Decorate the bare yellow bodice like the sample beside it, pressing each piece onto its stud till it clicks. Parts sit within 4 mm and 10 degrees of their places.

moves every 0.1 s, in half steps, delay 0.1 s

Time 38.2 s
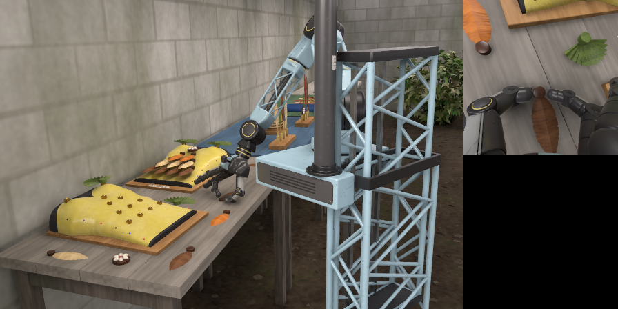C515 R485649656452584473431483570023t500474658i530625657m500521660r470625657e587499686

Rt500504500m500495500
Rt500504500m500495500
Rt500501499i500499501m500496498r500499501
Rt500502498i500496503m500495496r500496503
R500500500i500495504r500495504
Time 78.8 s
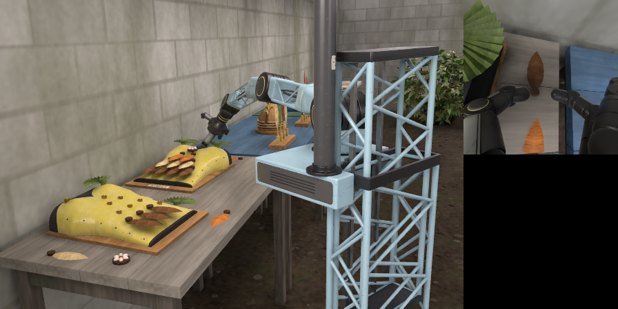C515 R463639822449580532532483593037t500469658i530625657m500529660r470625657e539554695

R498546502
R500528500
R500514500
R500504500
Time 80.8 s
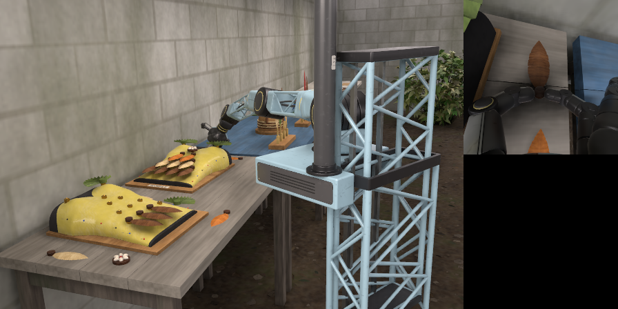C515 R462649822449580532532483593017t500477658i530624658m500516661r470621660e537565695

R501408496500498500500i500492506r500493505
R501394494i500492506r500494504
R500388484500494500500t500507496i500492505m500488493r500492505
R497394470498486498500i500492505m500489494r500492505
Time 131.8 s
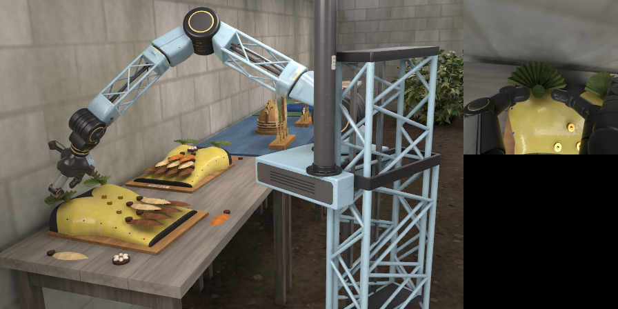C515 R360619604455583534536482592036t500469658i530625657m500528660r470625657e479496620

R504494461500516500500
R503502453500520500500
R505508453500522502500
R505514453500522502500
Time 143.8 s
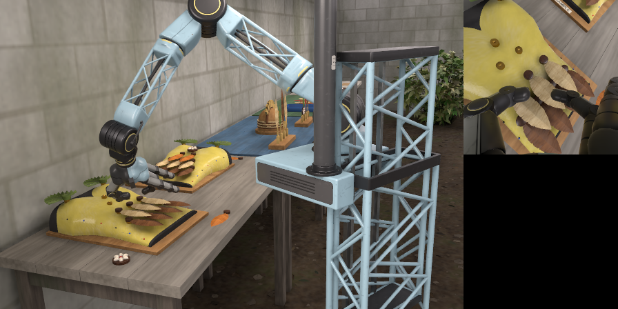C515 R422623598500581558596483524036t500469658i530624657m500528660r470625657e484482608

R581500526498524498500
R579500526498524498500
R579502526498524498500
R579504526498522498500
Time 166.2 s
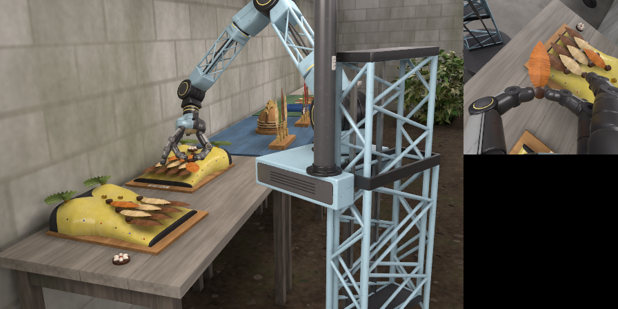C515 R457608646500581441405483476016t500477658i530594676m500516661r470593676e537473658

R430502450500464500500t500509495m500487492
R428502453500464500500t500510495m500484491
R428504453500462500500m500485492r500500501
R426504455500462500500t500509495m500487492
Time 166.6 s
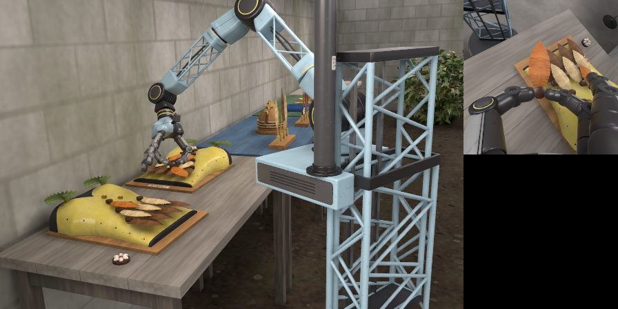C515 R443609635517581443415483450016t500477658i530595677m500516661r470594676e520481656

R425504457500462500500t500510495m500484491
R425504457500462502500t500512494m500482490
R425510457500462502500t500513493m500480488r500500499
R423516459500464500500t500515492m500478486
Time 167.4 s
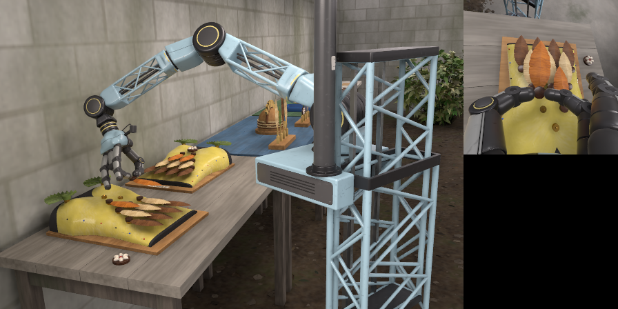C515 R410616618545580461455482412016t500477659i530595677m500516661r470594676e483509641

R498530500
R500510502500500500500t500514491m500478486r500500501
Rt500511494i500499500m500483490r500498501
Rt500508495i500498500m500488493r500497502
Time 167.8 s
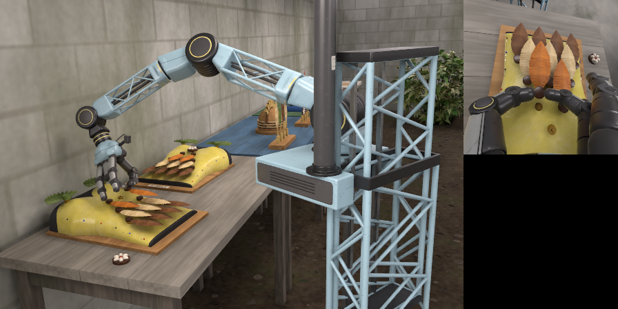C515 R408623616547580463460482410016t500477659i530595677m500516661r470595676e479515639

Rr500498501
Rr500501500
Rt500508496i500501500
R500498502
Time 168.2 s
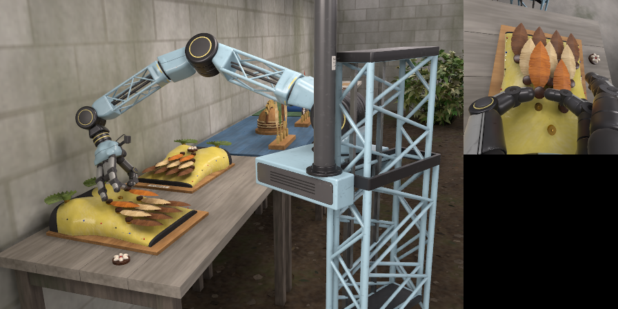C515 R408623616547580463460482410016t500477658i530593677m500517661r470593677e479515639

hold
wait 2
Ri500514493r500514493
hold
Ri500514492r500514492
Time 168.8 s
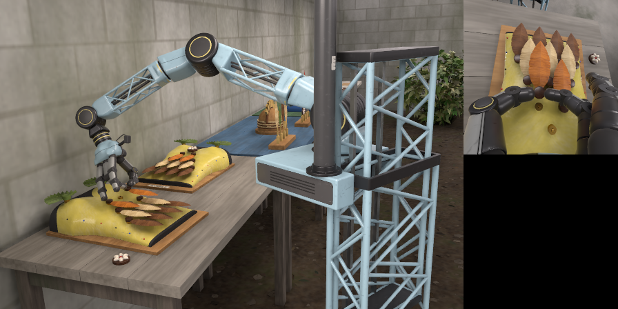C515 R408623617547580463460482410016t500477658i530597676m500517661r470597676e479515639

Ri500513491r500513491
Ri500513491r500512492
Ri500513490r500511491
Ri500511491r500508493
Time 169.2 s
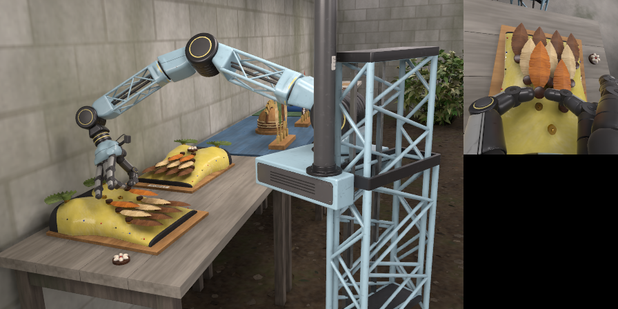C515 R408623617547580463460482410016t500477658i530616664m500517661r470616665e479515639

Ri500505496
hold
hold
R481506505
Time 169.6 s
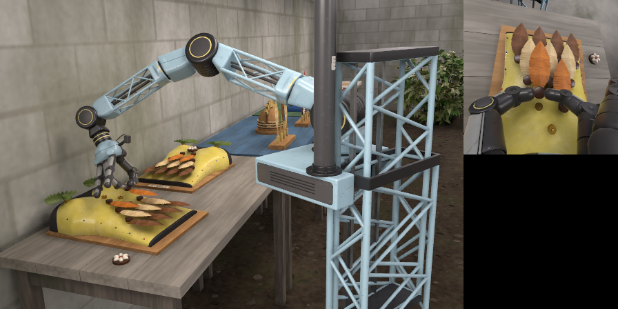C515 R408623617547580463460482410016t500477658i530624657m500517661r470620662e479515639

R463512512
R465518509500498500500
R477516506
R490514502
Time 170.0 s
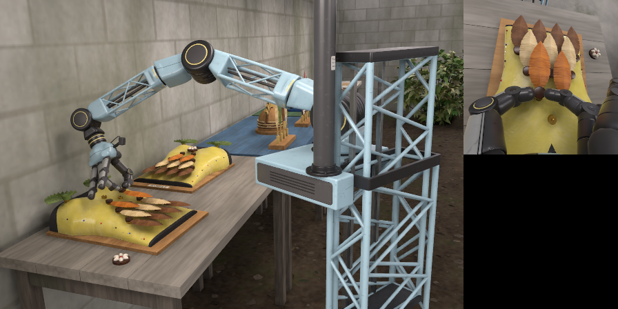C515 R402625618547580463460482410016t500477658i530625657m500517661r470620661e475522637

R496514503
R500510500
R500506500
R500506500
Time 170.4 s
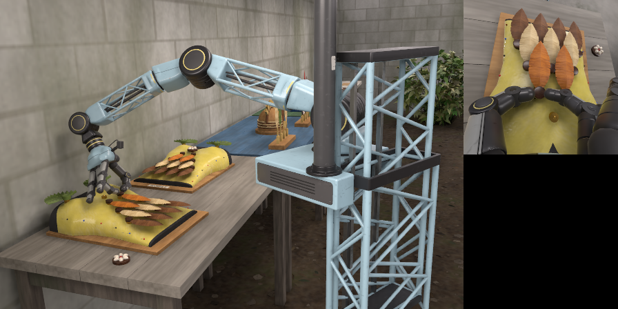C515 R400628619547580464460482410016t500477658i530625657m500517661r470620661e473525637

R500506500
R500506500
hold
hold
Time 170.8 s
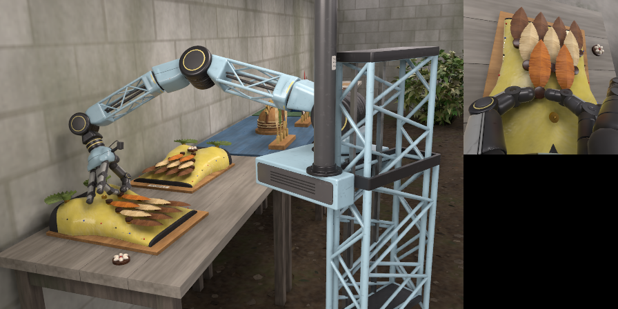C515 R400629619547580464460482410016t500477658i530625657m500517660r470620661e473525636

R500502500
R500498502
R502496502
R502494502
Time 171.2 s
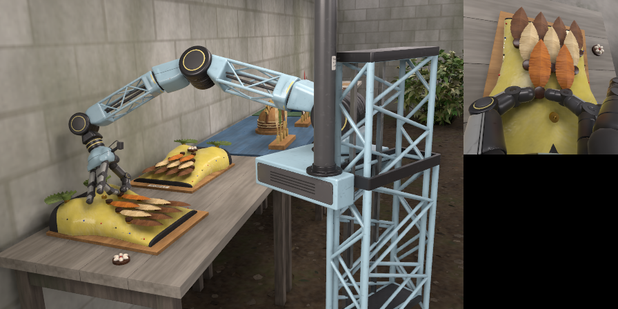C515 R400629619547580464460482410016t500477658i530625657m500517660r470620661e473525637

R500494502
hold
hold
hold
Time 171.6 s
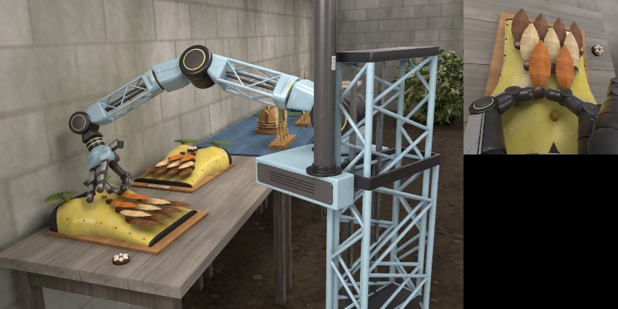C515 R400628619547580464460482410016t500477658i530625657m500517660r470620661e474525637

R501500496
R499500492
R499502494
R500504498
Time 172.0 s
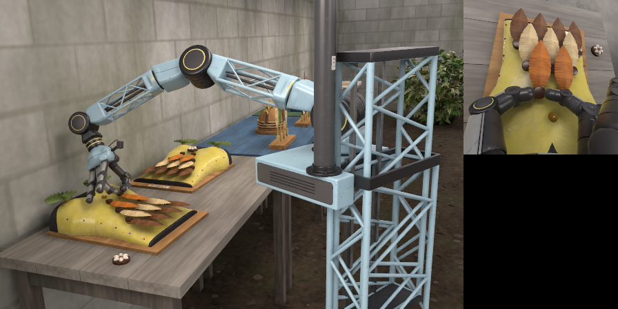C515 R400628618547580464460482410016t500477658i530625657m500517660r470620661e473525636

R502506502
R500506500
R500506500
hold
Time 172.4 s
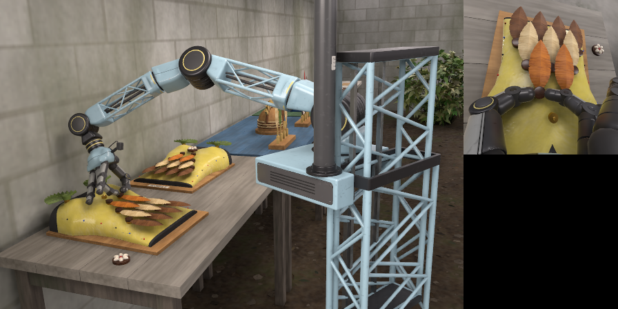C515 R400629618547580464460482410016t500478658i530625657m500517661r470620661e473525636

R502504500
hold
hold
R502506502
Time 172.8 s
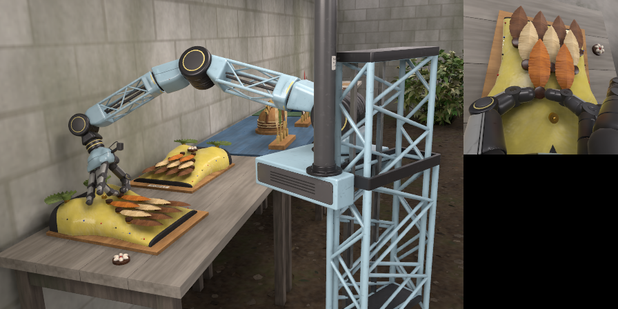C515 R400629618547581464460483410016t500478658i530625657m500517661r470620661e473525636

R502510502
R500514502
R500518502
R502520500i500501499r500505496
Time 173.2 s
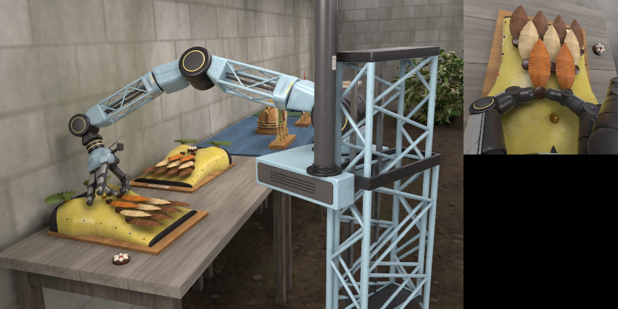C515 R400630619547581464460482410017t500478657i530625657m500518661r470620661e473526636

R502522500
R500522500r500505496
Rr500503497
R500512500r500502498
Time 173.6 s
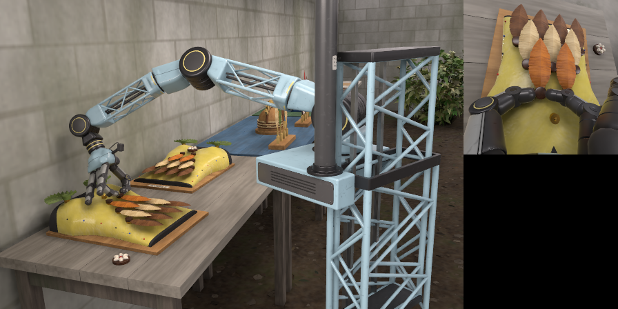C515 R400630619546581464461482410017t500479657i530626656m500519660r470625657e473526636

R500502500r500504496
R500494500
R502490500
R502490500
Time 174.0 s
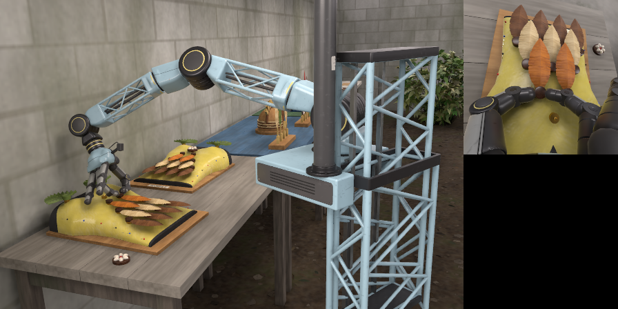C515 R400630619547581464461482410017t500478658i530626656m500518661r470625656e473526636

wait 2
R502496500t500505497m500490494r500502498
Rt500502499m500497498r500501499
Rt500499500m500501500r500501500
hold
R500492500t500498500m500501500
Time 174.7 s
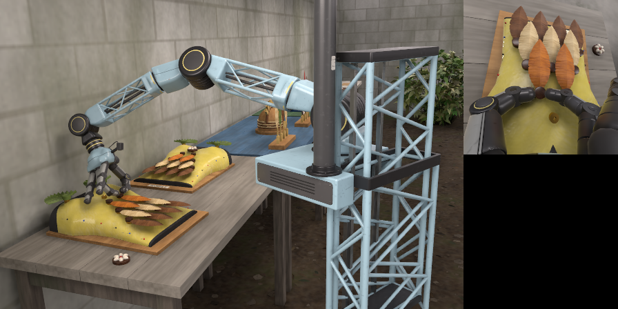C515 R400629619547580464460482410017t500478658i530626656m500518661r470625656e473525636

R500488500t500497500m500504500r500501499
R502476500t500494500i500499501m500507499r500501499
R503466493500504500500t500492500m500509499
R509466468502516500500t500490500m500510499r500501499
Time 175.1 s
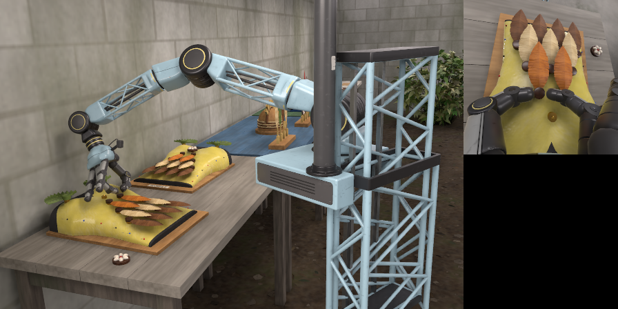C515 R400626618547580464460482410023t500475658i530626656m500521661r470624658e474523636

R517470441504530499500t500489503m500511500
R521476426504536499500t500489507m500511505
R521486424504538497500t500494504
R521496424504540497500t500496503
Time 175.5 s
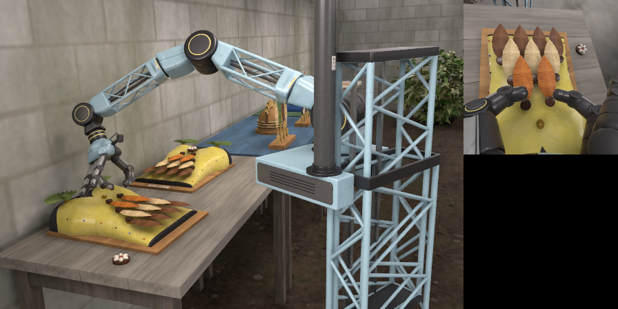C515 R403620607540581458444485418048t500463661i530625657m500534662r470623658e479511636

R521498424502540498500
R521500424502540500500r500502498
R521506424502540500500
R521512424502538498500
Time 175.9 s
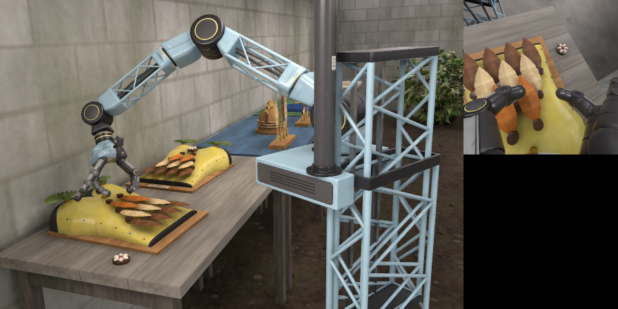C515 R407619590528582450423488438056t500459664i530625657m500538665r470623658e485499635

R521516424502538498500
R521522424502540498500
R521524424502540498500
R521530424501538496500
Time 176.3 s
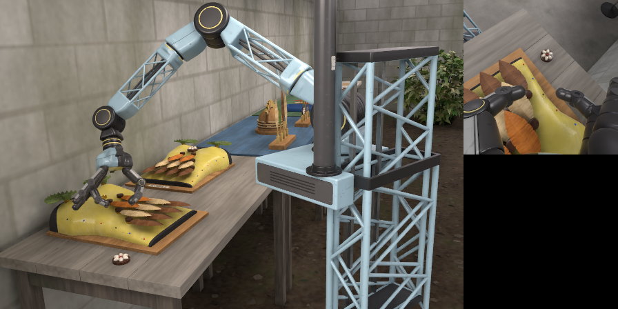C515 R411623574514583446408491462056t500460664i530625657m500538665r470623659e488491631

R520534422501538496500
R520538422502538498500
R521538426502538498500
R518536434502532498500
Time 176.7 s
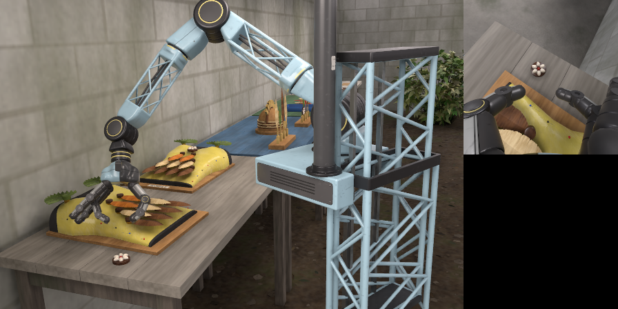C515 R415630557501583445401495490056t500460664i530625657m500538665r470623659e487487625

R514530449500526498500
R510518472
R505506491500504500500
hold
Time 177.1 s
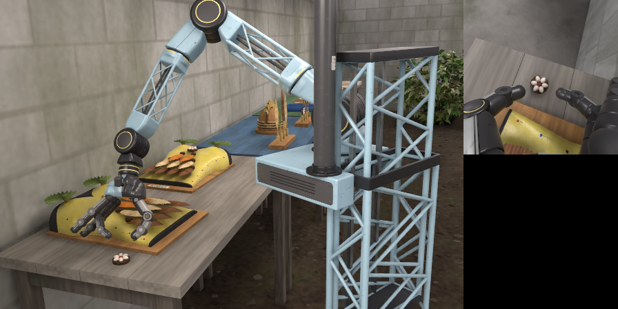C515 R418636546492584446400497509056t500460664i530625657m500538665r470623659e485487621

hold
hold
hold
R499526482
R497552468
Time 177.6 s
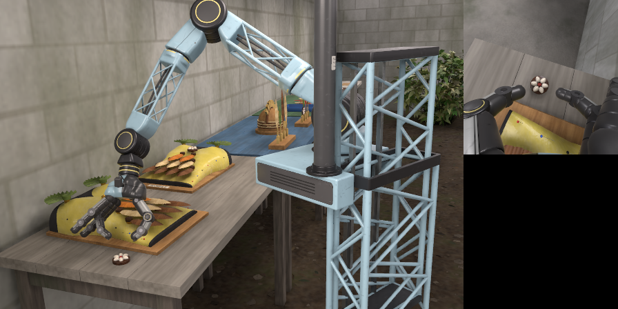C515 R418636546492584446400497509056t500460664i530625657m500538665r470623659e485487620

R496558474500498500500
R499546492
R502530500
R502522500
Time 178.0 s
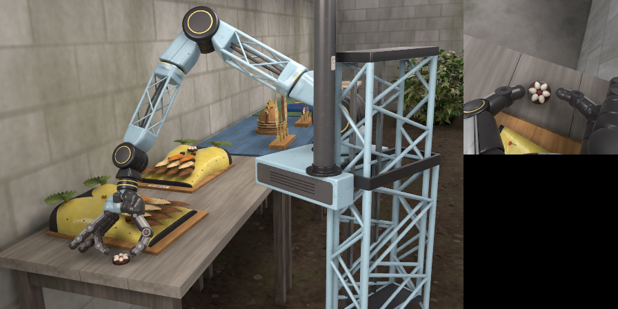C515 R417647541493584446400497508056t500460664i530625657m500538665r470623659e478496619

R500510500
hold
hold
R500504500t500504495m500496495
R500504498t500505495m500495495
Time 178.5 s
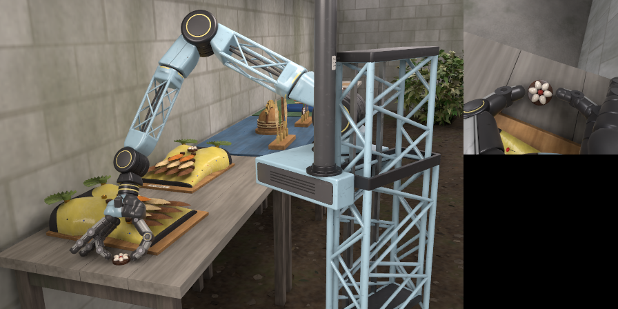C515 R417649541493584446400497508055t500460663i530625657m500538665r470623658e477498620

R500504498m500495496
Rm500496499r500501499
Rt500501499m500496499
Rt500501500m500495500
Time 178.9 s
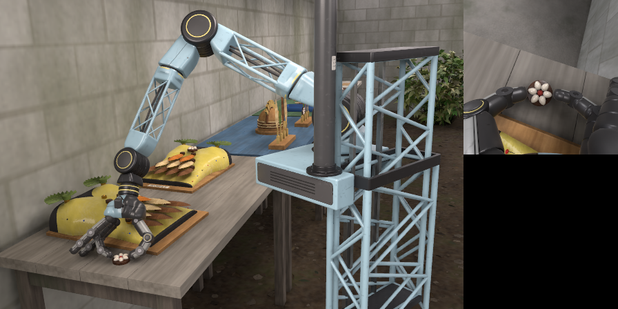C515 R417650541492584446400496509045t500465658i530625657m500532660r470624658e477498620

Rt500502501m500495500
Rm500495500
Rt500505499i500499501m500496498
R502500500t500510497i500495504m500487494r500498502
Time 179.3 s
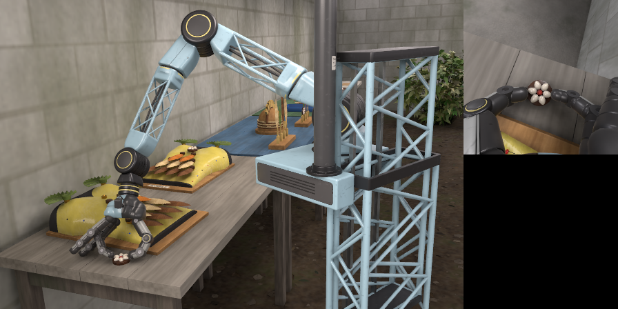C515 R417650541492584446400496509040t500465658i530625657m500528661r470624658e477498620

R502492500t500516494i500493506m500479489r500494505
R500480500t500517493i500493506m500475487r500490508
R499462508500506498500t500518492i500492506
R495448519500514498500t500515493i500492506m500479490r500492506
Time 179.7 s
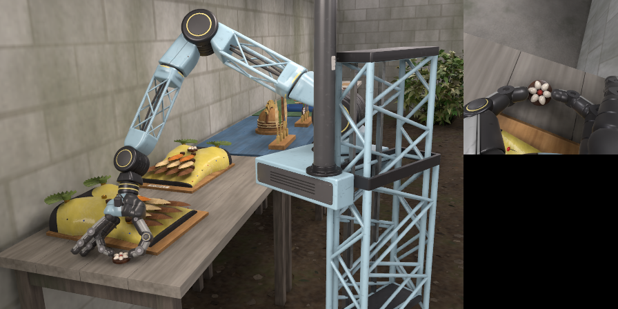C515 R417648540492584446400496508040t500466659i530619662m500529661r470618663e478496619

R491444536500524500500t500511495i500492506m500485493r500492505
R485446549500532500500t500509496i500492505m500487495r500492505
R486450555498536500500t500510495i500492505m500486494r500492505
R486450555498536500500t500512495i500493504m500483493r500492505
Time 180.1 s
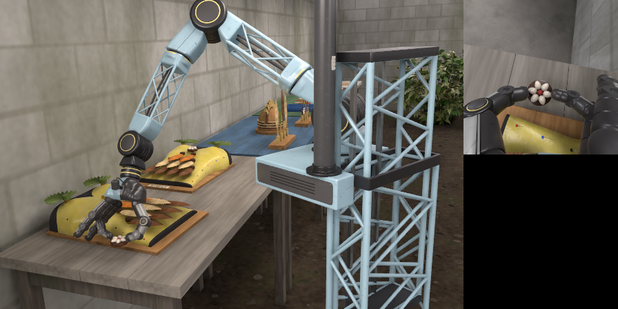C515 R415637548484584448403497525040t500466659i530609669m500529661r470608670e486486621

R486452555500536500500t500513494i500493504m500481491r500493504
R484452555500538500500t500515493m500479490r500496502
R484454555500538500500t500516492i500496502m500476488
R485456557500536500500t500518492m500474487r500498500
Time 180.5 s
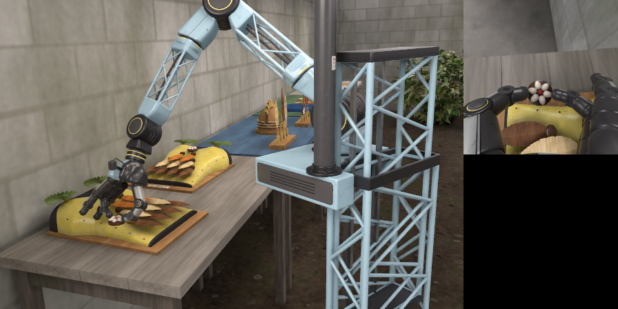C515 R412626560470584454414497551040t500466659i530601674m500529661r470600675e496477624

R484460555500536500500i500498501r500498501
R484466555500538500500i500498501r500497501
R486474555500538500500t500518491r500497501
R486482553500536500500
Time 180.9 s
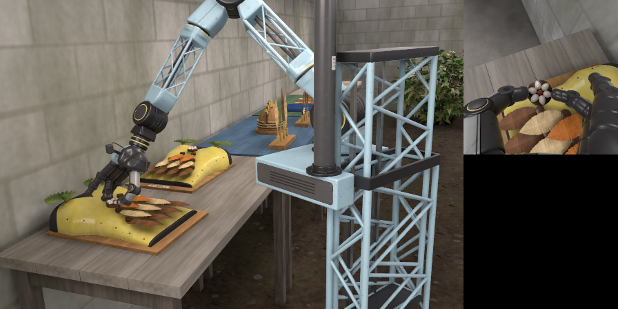C515 R408617572458584465432497573039t500467659i530598675m500529661r470598675e504468622

R484488553500536500500
R484492555502538500500
R486496555502538502500
R486498553500536502500
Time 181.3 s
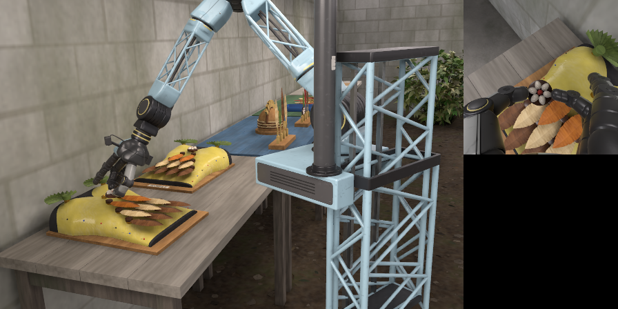C515 R404615585451584477455498589039t500467659i530597676m500529661r470595676e507465618

R484502555500536500500
R484502555502538500500
R484504551502538500500
R484508555500538500500e482502478
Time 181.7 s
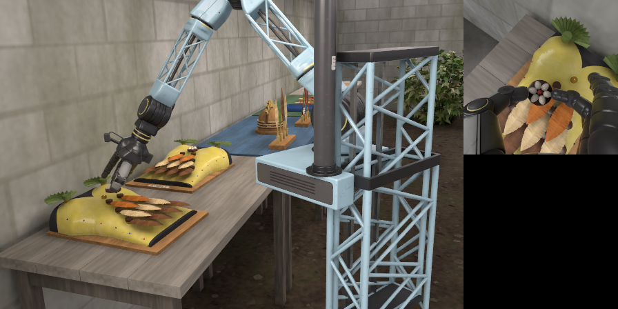C515 R401615597446584492481497598039t500467659i530597676m500529661r470595676e507463615

R484514555500538500500e479510485
R486520553502536500500e475514482
R487522547502534500500e473516480
R488520540502530502500e473514484
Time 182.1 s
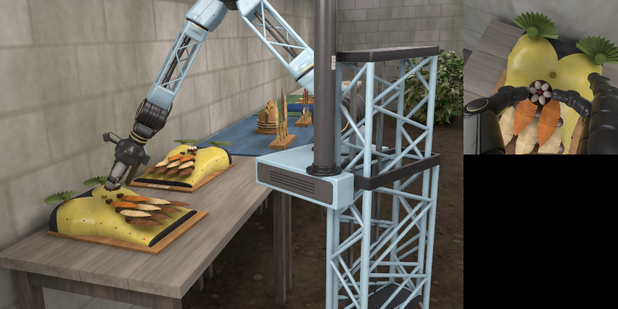C515 R398618609446584507509498600039t500467659i530597676m500529661r470595676e502465610

R494512527502518502500e484510490
R497502509e495504495
Rt500517491i500499500m500477489r500499501e500500498
Rt500513494i500497501m500482493r500497501
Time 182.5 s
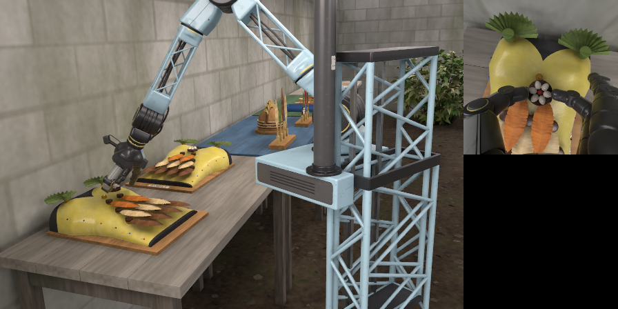C515 R396621615447584515523497597039t500467659i530597676m500529661r470595676e499467608

Rt500510495i500497501m500488495
Ri500497501m500487495r500499500
R500500498t500509495
Ri500499500r500502500
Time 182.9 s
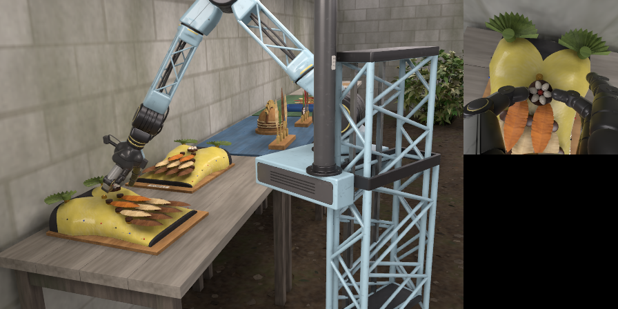C515 R396621615447584516523496597040t500467659i530594677m500529661r470592677e499467608

hold
hold
Ri500513494r500514493
Ri500514493
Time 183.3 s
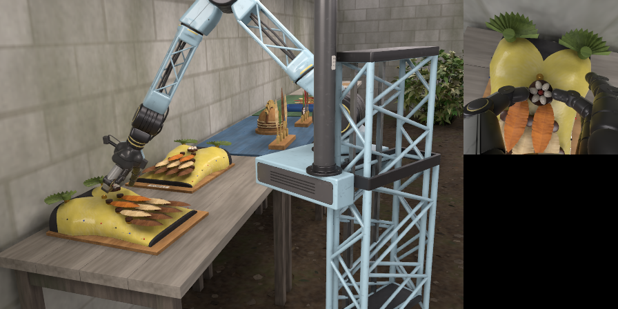C515 R396621615447584516523496597040t500467658i530593677m500530662r470594677e499467608

Ri500514492r500514492
Ri500513491r500513491
Ri500513491r500512491
Ri500512491r500512491
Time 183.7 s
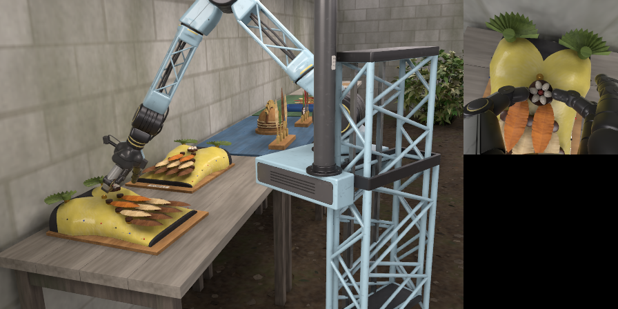C515 R396621615447584516523496597040t500467658i530610668m500530662r470611668e499467608

Ri500509493r500511491
Ri500507495
hold
hold
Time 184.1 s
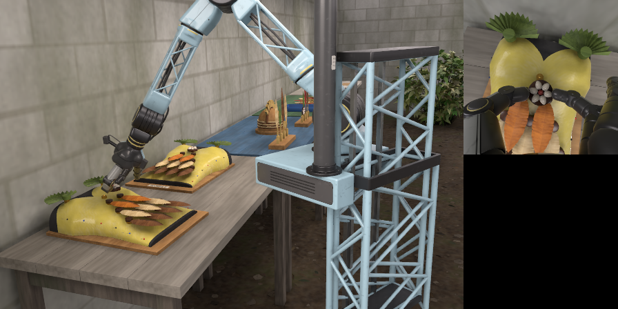C515 R396621615447584516523496597040t500467658i530623658m500530662r470625657e499467608

R476504504
R453510507
R453516507
R468512505
